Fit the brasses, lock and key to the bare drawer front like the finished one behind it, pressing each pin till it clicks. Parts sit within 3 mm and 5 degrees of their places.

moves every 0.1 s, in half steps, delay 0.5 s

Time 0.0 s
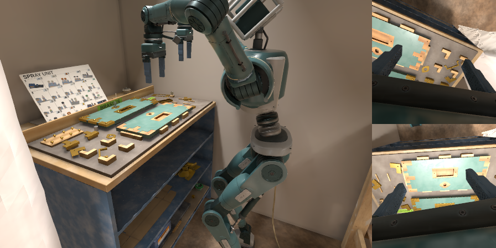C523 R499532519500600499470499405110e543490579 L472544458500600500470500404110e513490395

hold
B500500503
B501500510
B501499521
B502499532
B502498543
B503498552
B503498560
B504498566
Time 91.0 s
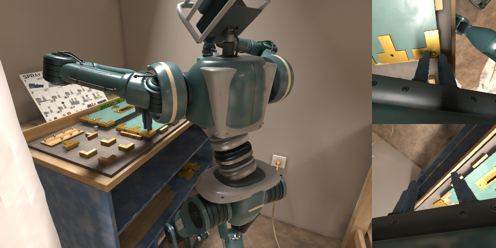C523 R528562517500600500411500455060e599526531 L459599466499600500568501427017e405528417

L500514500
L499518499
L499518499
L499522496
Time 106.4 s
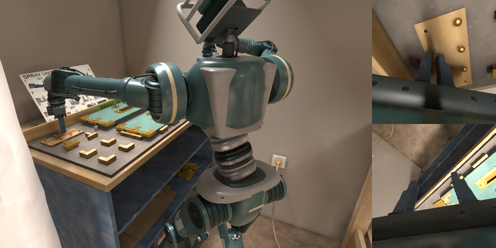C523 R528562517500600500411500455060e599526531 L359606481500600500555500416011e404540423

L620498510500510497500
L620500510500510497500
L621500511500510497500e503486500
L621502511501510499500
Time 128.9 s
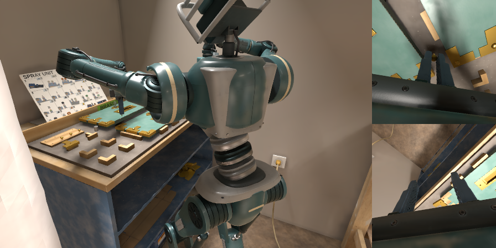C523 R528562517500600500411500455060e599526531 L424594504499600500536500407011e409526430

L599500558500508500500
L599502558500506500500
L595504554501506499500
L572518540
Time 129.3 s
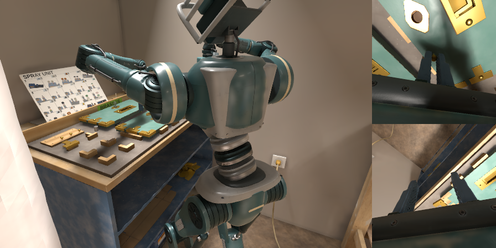C523 R528562517500600500411500455060e599526531 L446594516499600500530500404011e417524446

L544530525501504499500
L518524511
L504510504
hold
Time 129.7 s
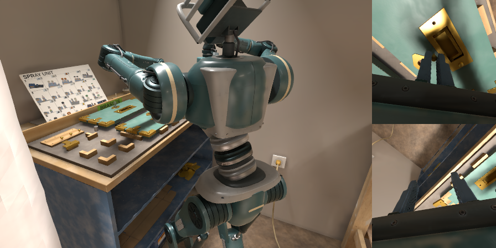C523 R528562517500600500411500455060e599526531 L467594529499600499525499403011e430525462

L499500499
hold
hold
L500504497
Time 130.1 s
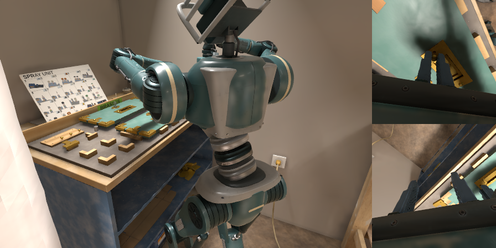C523 R528562517500600500411500455060e599526531 L476599533500600500522500403011e438529470

L502508496
L500510497
L501508499
L500508500
L500508500
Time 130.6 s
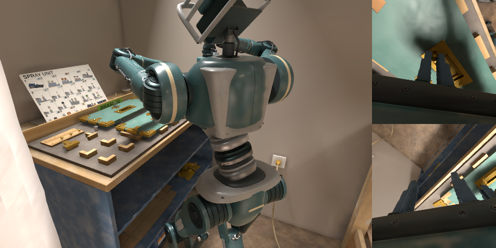C523 R528562517500600500411500455060e599526531 L476599533500600500522500403011e438529470

L500508500
L500510500e506496503
Le504496502
hold
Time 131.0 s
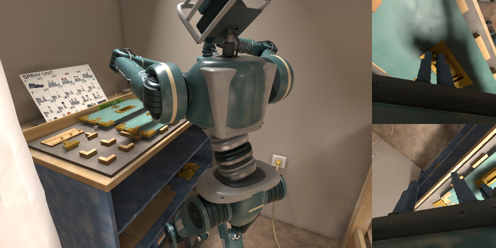C523 R528562517500600500411500455060e599526531 L476600533500600500523500403011e438529470

L500506497499500501500
hold
hold
L500506497
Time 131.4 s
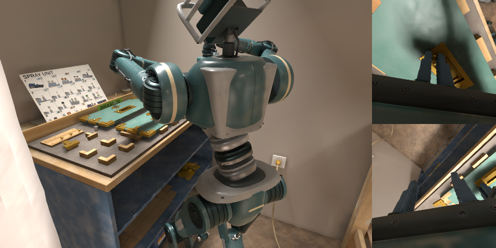C523 R528562517500600500411500455060e599526531 L476602533500600500522500403011e438529470

L500508497
L500510497
L499512496500500500510
L499512496500500500506
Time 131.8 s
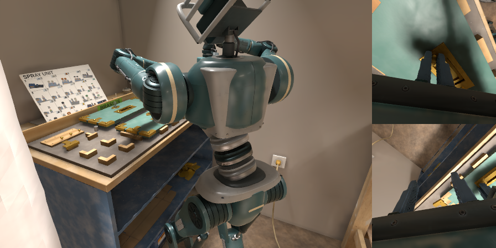C523 R528562517500600500411500455060e599526531 L476602533500600500522500403011e439529470

L499508499
hold
L499500501
L499488501
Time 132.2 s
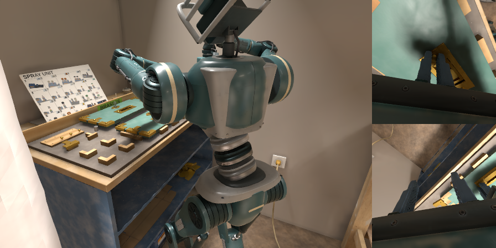C523 R528562517500600500411500455060e599526531 L476603533499600500522500403011e439529470

L501476501
L501476501
L500486500
hold
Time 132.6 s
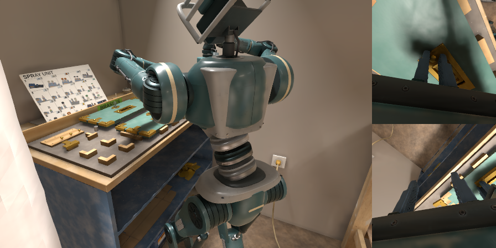C523 R528562517500600500411500455060e599526531 L476604532500600500522500403017e438530470

L500498500
L500500500500500500483
hold
L500500500
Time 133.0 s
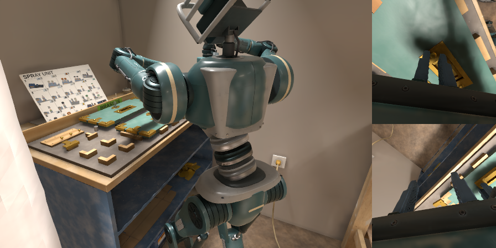C523 R528562517500600500411500455060e599526531 L476600533499600500522500403017e438528470

hold
hold
L500506500
L500514500
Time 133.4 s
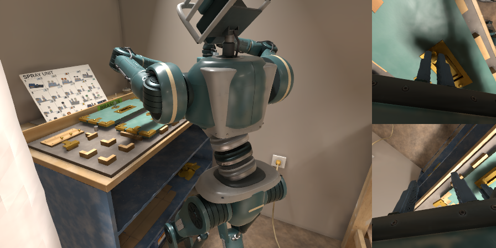C523 R528562517500600500411500455060e599526531 L476600533499600500522500403007e438528470

L499520499
L499518499
L497526497
L497530497497500500500
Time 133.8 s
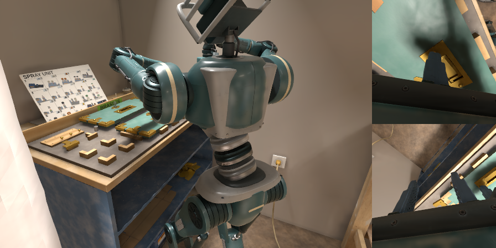C523 R528562517500600500411500455060e599526531 L476600533500600500522500403000e438528470

hold
L497522494
hold
hold
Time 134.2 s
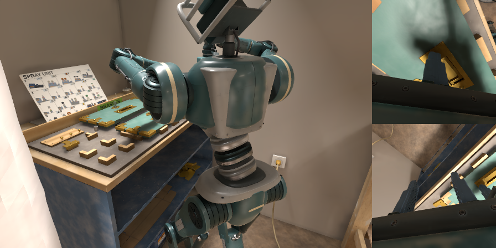C523 R528562517500600500411500455060e599526531 L476601533499600501523501403000e438529470

L499512499
L497498497
L488478490497502500500
L473458476500506500500
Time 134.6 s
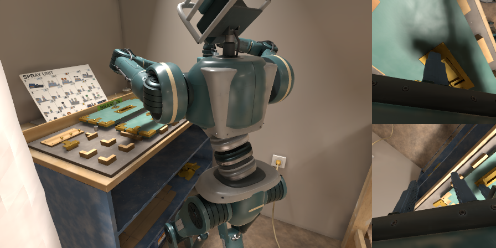C523 R528562517500600500411500455060e599526531 L476602533500600501523501403000e438529470

L448460455500510500500
L426478437500512500534
L416492428499514499500
L414498427499516499500e432494419
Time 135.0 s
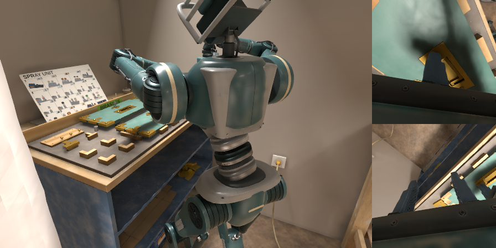C523 R528563517500600500411500455060e599526531 L475602532499600500522500403000e438529470

L414500427499518501500e440494417
L414500427499520501500e445500412
L414500427499520499500e450508410
L414500427499518499500
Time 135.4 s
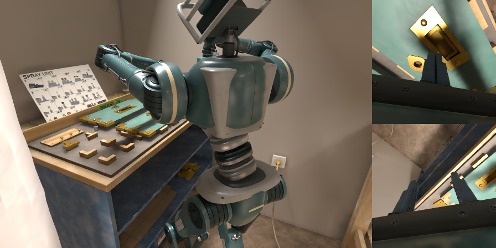C523 R528562517500600500411500455060e599526531 L463595522499600501515501401006e428525460

L414502427497518500500
L413500425499520501500
L414500427500520500500
L414500427500520500500
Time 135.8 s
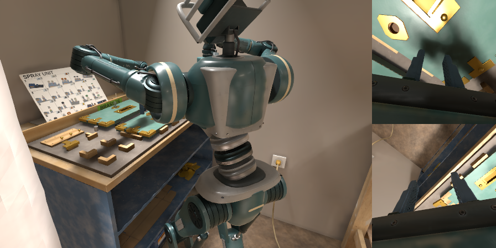C523 R528562517500600500411500455060e599526531 L444595506499600501501501400034e414524442

L414500427499520501500e493516415
L414500427499520501500
L414500427497520500500
L414502427499518499500
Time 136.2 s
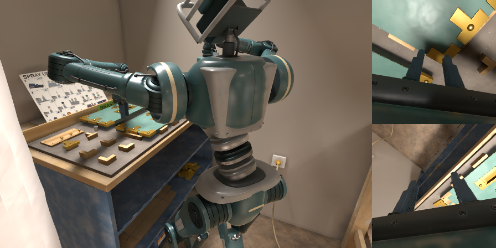C523 R528562517500600500411500455060e599526531 L426595491500600501487501401034e406528422

L413500428500518500500
L414500427499516501500
L414500427499516501500
L418502431499514501500
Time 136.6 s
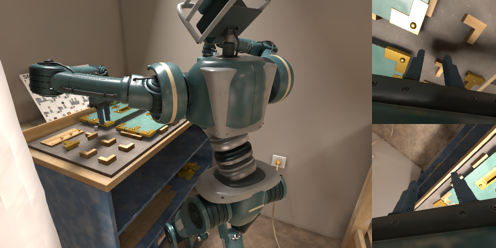C523 R528562517500600500411500455060e599526531 L407595475500600501472501404034e404533402

L441514451499510501500
L467522473
L486516491
L497506497500500500500
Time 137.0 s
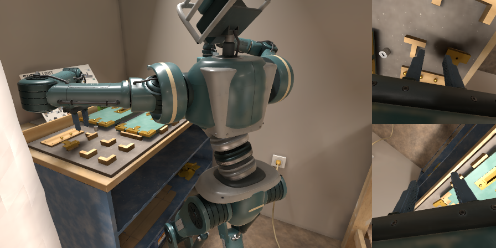C523 R528562517500600500411500455060e599526531 L389595459500600500461500408034e405539387

hold
hold
hold
hold
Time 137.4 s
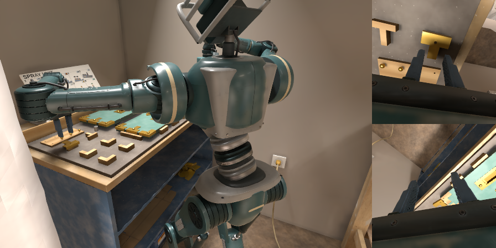C523 R528562517500600500411500455060e599526531 L378598450500600500455500411034e407543381

L494516505
L490532509
L493536507
L499530501
L500522500
L500516500
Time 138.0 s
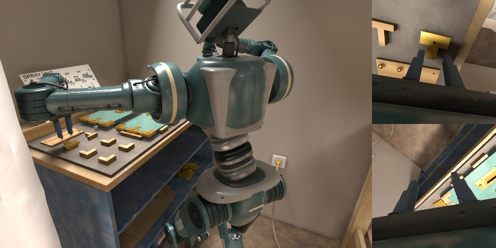C523 R528562517500600500411500455060e599526531 L378598450500600500455500411034e407543381

L500510500
L500504500
hold
L500500500500500500480
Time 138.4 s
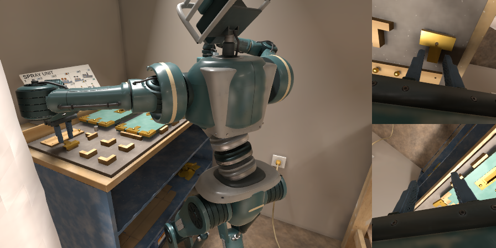C523 R528562517500600500411500455060e599526531 L376605451500600500455500411034e406543383

hold
hold
hold
hold
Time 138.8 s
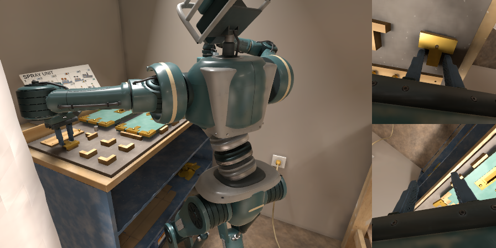C523 R528562517500600500411500455060e599526531 L376607451500600500455500411034e406543383

hold
hold
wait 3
L500480500500500500490
L500456500
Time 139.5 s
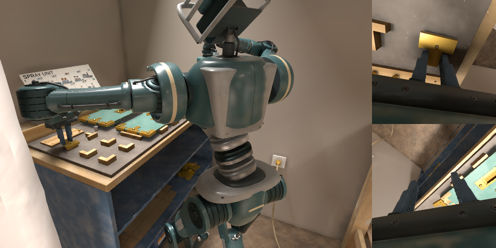C523 R528562517500600500411500455060e599526531 L376607451500600500455500411022e406543383

L500428503
L501414501
L499416501
L500434500e503482506
L500464500
L500486500
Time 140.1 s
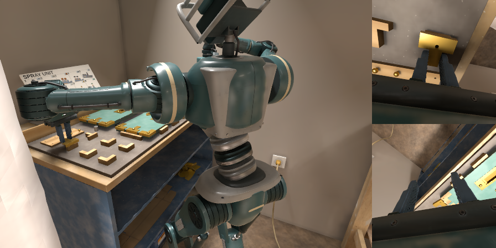C523 R528562517500600500411500455060e599526531 L376603451500600501455500411021e406543382

hold
hold
B502498496
B507492483
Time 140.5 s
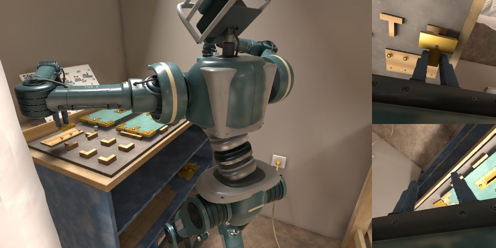C523 R528562517500600500411500455060e599526531 L377586451500600500455500411021e406540383

B515483465
B521475450
B525470441
B526469438
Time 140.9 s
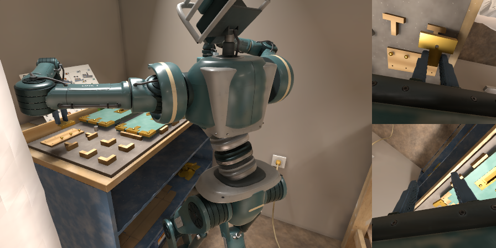C523 R528562517500600500411500455060e599526531 L377585451500600500455500411021e406540383

B525471441
B520476451
L498500499 B514484467
B507493484
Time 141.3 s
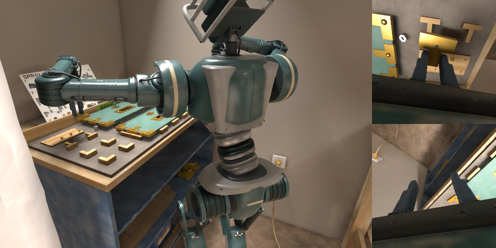C523 R543562527500600500406500466060e612526533 L385585479500600500445500416021e407540402

B505496489
B511493477
B521487459
B530481444
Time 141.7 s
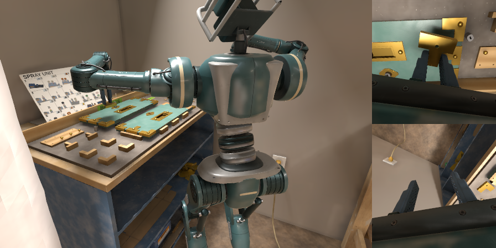C523 R567563539500600500402500481060e637526533 L403585517500600500433500426021e412539440

B534478437
B533478437
B529481443
B523485455
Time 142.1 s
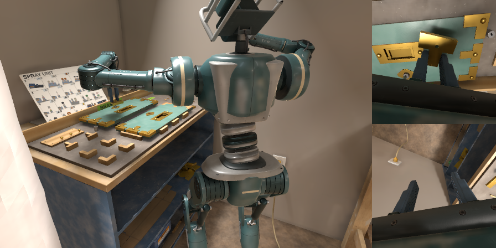C523 R574562541500600501401500487060e644526532 L409585528501600501428501430021e415540451

B515491472
B506496489
hold
hold
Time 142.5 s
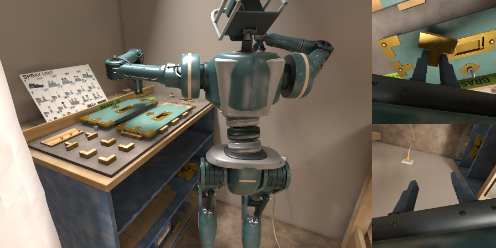C523 R598562551500600500400500505060e664526529 L434585568500600500417500444021e425539489

hold
hold
hold
hold
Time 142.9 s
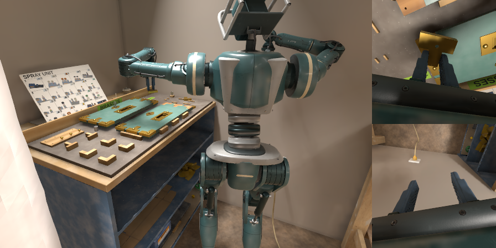C523 R608562553500600500401500512060e675526525 L446585582500600500413500450021e433539509

E504500
E522500
E553500
E587500
E615500
E628500
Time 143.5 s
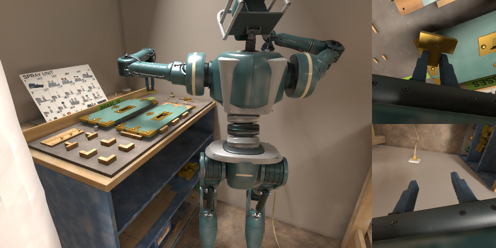C523 R608562552500600500401500512060e675526525 L445585581500600500413500450021e432539508

E625500
E605500
E573500
hold
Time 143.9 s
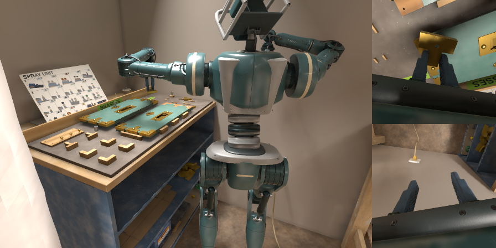C523 R608562553500600500401500512060e675526525 L445585582500600500413500450021e433539508

hold
hold
hold
hold
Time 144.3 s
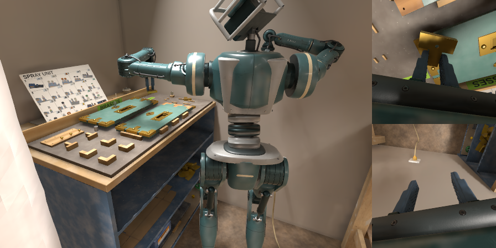C523 R608562553500600500401500512060e675526525 L445585582500600500413500450021e433539508

hold
L504500498500496500500
L516504492500480500500
L531510486500462500500
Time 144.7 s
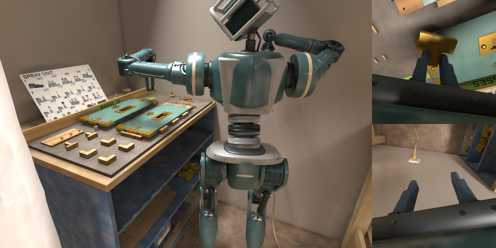C523 R608562553500600500401500512060e675526525 L445585582500600500413500450021e433539508

L543514482500444500500
L548514479500434500500
L547512477500430500500
L545512478500428500500
L542512480502426499500
